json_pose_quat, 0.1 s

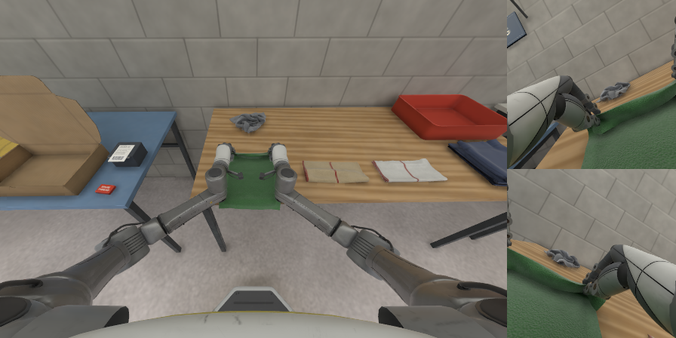R 742 -86 46, 69 13 -71, 72 -7 69, 0, tips 17 41 136, 26 55 136, 6 56 136, -11 52 131. L 740 107 48, 69 -12 -72, -73 -7 -68, 1, tips 17 -40 136, 26 -57 136, 6 -57 137, -12 -51 131. Base. Head 0 49. Camera 134 0 623, 66 0 -75, 0 -100 0
{"right": {"position": [0.742, -0.086, 0.046], "rotation": [0.211, 0.660, 0.648, 0.316], "gripper": 0.000, "thumb": [0.017, 0.041, 0.136], "index": [0.026, 0.055, 0.136], "middle": [0.006, 0.056, 0.136], "ring": [-0.011, 0.052, 0.131]}, "left": {"position": [0.740, 0.107, 0.048], "rotation": [0.212, -0.663, 0.648, -0.310], "gripper": 0.001, "thumb": [0.017, -0.040, 0.136], "index": [0.026, -0.057, 0.136], "middle": [0.006, -0.057, 0.137], "ring": [-0.012, -0.051, 0.131]}, "base": [0.000, 0.000, 0.000], "head": [0.001, 0.848]}

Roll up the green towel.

{"right": {"position": [0.743, -0.087, 0.042], "rotation": [0.212, 0.660, 0.648, 0.316], "thumb": [0.023, 0.082, 0.116], "index": [0.019, 0.032, 0.126], "middle": [0.006, 0.045, 0.130]}, "left": {"position": [0.740, 0.107, 0.043], "rotation": [0.212, -0.663, 0.647, -0.310], "gripper": 0.000, "thumb": [0.022, -0.081, 0.116], "index": [0.019, -0.033, 0.126], "middle": [0.005, -0.043, 0.129], "ring": [-0.012, -0.052, 0.131]}}
